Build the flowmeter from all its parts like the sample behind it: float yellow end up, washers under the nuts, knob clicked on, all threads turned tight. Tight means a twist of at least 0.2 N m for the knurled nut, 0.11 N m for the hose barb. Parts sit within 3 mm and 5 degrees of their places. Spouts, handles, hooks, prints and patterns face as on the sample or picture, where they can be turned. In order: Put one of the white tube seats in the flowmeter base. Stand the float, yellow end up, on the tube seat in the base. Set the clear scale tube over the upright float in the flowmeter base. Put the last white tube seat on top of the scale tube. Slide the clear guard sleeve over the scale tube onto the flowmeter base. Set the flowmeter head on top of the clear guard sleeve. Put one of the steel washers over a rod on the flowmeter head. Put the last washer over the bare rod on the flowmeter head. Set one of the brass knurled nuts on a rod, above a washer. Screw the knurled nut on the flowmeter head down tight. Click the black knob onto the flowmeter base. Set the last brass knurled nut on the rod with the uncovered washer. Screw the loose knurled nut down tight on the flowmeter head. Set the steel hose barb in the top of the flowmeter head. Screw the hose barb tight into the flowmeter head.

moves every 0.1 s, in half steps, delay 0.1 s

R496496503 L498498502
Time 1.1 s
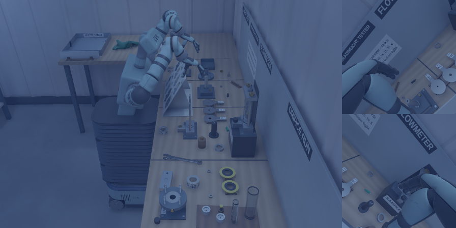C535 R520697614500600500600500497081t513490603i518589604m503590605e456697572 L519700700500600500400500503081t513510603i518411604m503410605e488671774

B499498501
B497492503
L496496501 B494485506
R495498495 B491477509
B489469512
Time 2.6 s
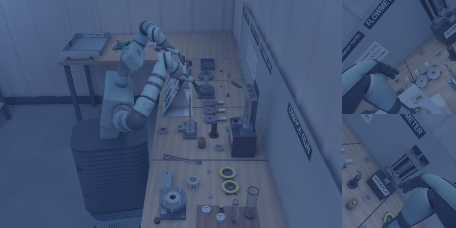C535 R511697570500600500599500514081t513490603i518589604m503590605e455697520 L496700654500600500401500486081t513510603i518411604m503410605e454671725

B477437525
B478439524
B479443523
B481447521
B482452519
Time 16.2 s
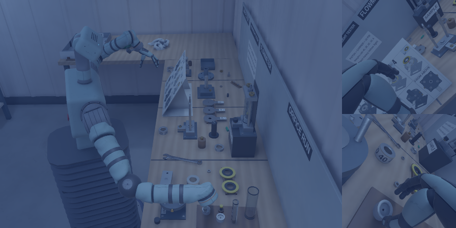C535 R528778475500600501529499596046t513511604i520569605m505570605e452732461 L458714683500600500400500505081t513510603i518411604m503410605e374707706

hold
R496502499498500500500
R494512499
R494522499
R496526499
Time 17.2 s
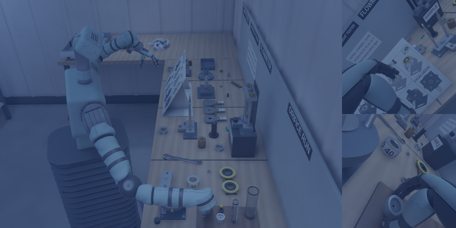C535 R527785475500600500530500596048t513509604i520569605m505570605e452735463 L458714683500600500400500505081t513510603i518411604m503410605e374707706

Rt500505500i500495500m500495500
hold
Rt500505500i500495500m500495500
Rt500504500i500495500m500495500
Rt500504500i500495500m500495500
Rt500504500i500495500m500495500
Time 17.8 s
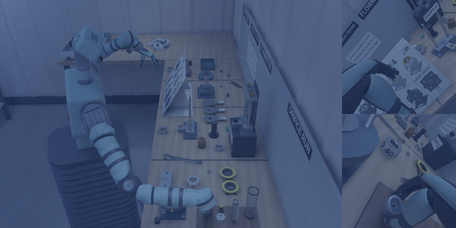C535 R527785475500600500529500596035t513515604i520563605m505563605e452735463 L458714683500600500400500505081t513510603i518411604m503410605e374707706

Rt500504500i500495500m500495500
Rt500499500i500499500m500495500
Rt500503499i500499499m500499499
Rt500508499i500497499m500498499
Rt501513498i500495499m500497499
Rm500496499
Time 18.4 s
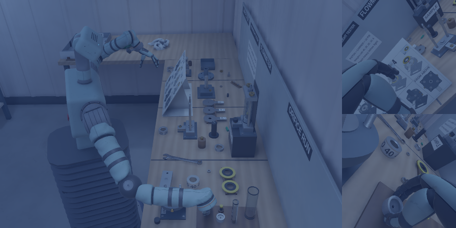C535 R527785475500600500529500596031t513516604i520559605m505560605e452735463 L458714683500600500400500505081t513510603i518411604m503410605e374707706

R498492502i499494499m500494498
R498482502i499493499
R497462504500504500500
R497438508500508500500e490484484
R496422526500510500500
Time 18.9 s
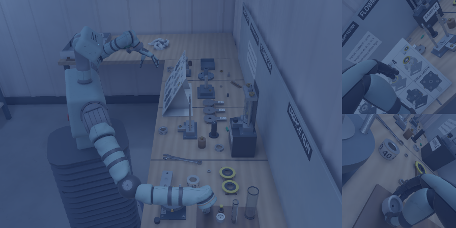C535 R527781475500600500531500595029t513518604i520559605m505559605e451734461 L458714683500600500400500505081t513510603i518411604m503410605e374707706

R496418550500514500500
R494428574500514500500
R491444590502514500500
R492454598502514500500
R493460602502512500500
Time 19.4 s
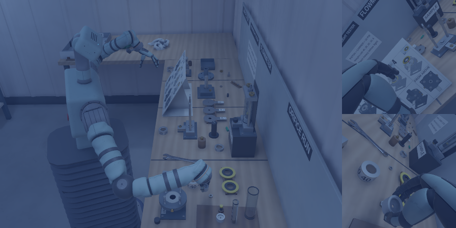C535 R526762490500600499542501591029t513518605i520559605m505559605e448728456 L457714683500600500400500505081t513510603i518411604m503410605e374706706

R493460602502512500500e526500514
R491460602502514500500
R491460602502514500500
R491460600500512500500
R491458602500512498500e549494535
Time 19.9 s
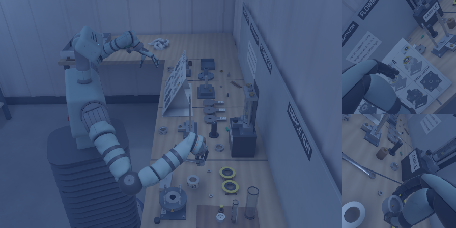C535 R524752519500600499554501584029t513518605i520559605m505559605e455726459 L458714683500600500400500505081t513510603i518411604m503410605e374706706

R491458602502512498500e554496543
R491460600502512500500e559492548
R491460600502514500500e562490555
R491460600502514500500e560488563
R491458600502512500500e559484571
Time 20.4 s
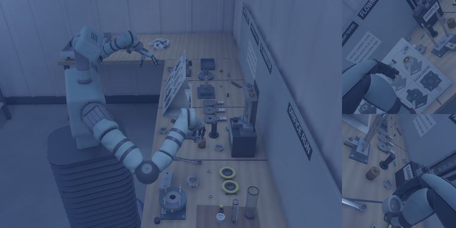C535 R522741547500600499564501577029t513518605i520559605m505559605e470723471 L458714683500600500400500505081t513510603i518411604m503410605e374706706

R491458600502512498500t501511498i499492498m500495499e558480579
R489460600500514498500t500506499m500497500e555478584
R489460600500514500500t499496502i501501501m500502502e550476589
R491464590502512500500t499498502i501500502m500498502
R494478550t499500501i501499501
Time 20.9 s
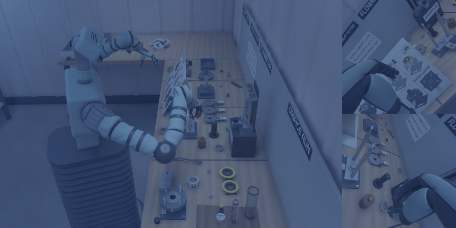C535 R520731575500600499573501568011t514528603i519552604m505553604e486717494 L457714683500600500400500505081t513510603i518411604m503410605e374706706

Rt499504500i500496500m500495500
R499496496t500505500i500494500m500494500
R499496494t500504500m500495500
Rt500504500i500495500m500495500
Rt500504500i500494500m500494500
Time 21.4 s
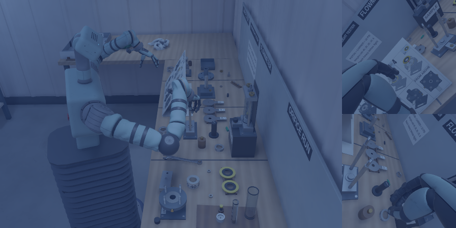C535 R519728582500600499575500566005t513530604i520548606m505547606e489715499 L457714683500600500400500505081t513510603i518411604m503410605e374706706

Rt500504500
Rt500498500i500501500m500504500
R490504496500504500500t500491500i500510499m500511499
R482514497500508500500t500485500i500513499m500516499
R468530497500514500500t500482500i500520499m500518500
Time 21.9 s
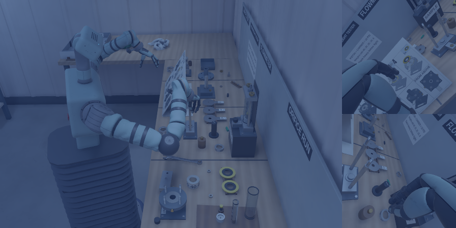C535 R519729582500600499575500566002t513531604i520545606m505547605e488715499 L458714683500600500400500505081t513510603i518411604m503410605e374706706

R452546496500520500500t500482500i500520500m500518501
R438558496500526500500t500488500m500512500
R428568496500532500500
R423572497500534500500e486544514
R423574497500532500500
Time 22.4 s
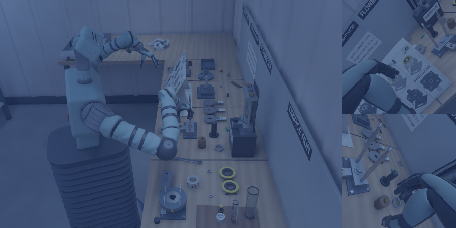C535 R505743581500600500588500548046t513510605i520569606m505569605e486721498 L457714683500600500400500505081t513510603i518411604m503410605e374706706

R424574495500532500500
R424572495500534500500
R425572498500534500500
R427572498500534502500
R438568498500530502500
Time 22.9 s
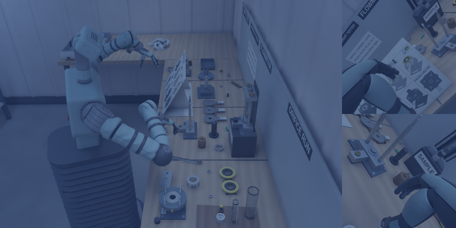C535 R484764581501600500598499518048t513509605i520569606m505570605e480736505 L457714683500600500400500505081t513510603i518411604m503410605e374706706

R452560496500526500500
R470544495500520500500
R488528496500512500500
R496514497
hold
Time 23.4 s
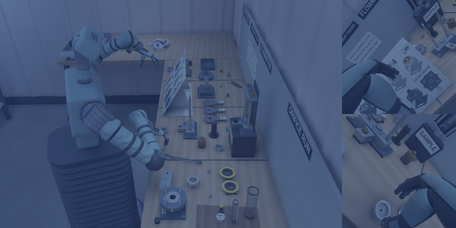C535 R473779580500600500600500497048t513509605i520569606m505570605e472747511 L457714683500600500400500505081t513510603i518411604m503410605e374706706

hold
hold
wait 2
R501498496
hold
hold
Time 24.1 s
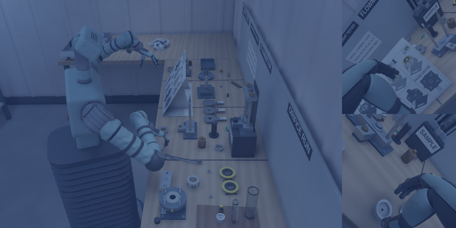C535 R473780580500600500600500497048t513509605i520569606m505570605e472747510 L457714683500600500400500505081t513510603i518411604m503410605e374706706

hold
R494502501
R491510505
R493520505
R495526503e492510501
R496522499e486514498
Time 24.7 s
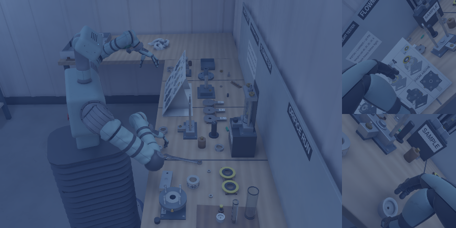C535 R472784581500600500600500497048t513509605i520569606m505570605e471748511 L457714683500600500400500505081t513510603i518411604m503410605e374706706

R496514497e488510496
R498504498
hold
hold
Rt500504500i500498500m500497501
Rt500506500i500496500m500495501
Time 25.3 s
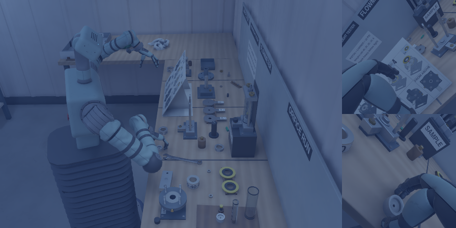C535 R472787582500600500600500497048t513509605i520569606m505570605e469750511 L457714683500600500400500505081t513510603i518411604m503410605e374706706

Rm500495500
Rt500505500i500495500m500494500
Rt500504500i500494500m500494500
Rt500504500i500494500m500495500
Rt500504500i500493500m500494500
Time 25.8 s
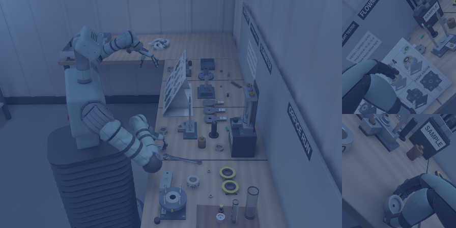C535 R472787582500600500600500497033t513516605i520562606m505561606e469750511 L457714683500600500400500505081t513510603i518411604m503410605e374706706

Rt500499500i500493500m500499500
Rt500501500i500498500m500499500
Rt500506499i499498499m500498499
Rt501512498i499497499m500495498
Rt501510498m500496498
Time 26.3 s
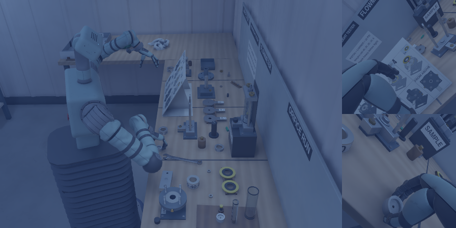C535 R472787582500600500600500497030t513516605i520558606m505559606e469750511 L457714683500600500400500505081t513510603i518411604m503410605e374706706

R498496498i499495499m500495499
R498488500e490510500
R498474500m500495499e480520501
R498454498500498500500i500495499e459534503
R498436502502494500500e408568517
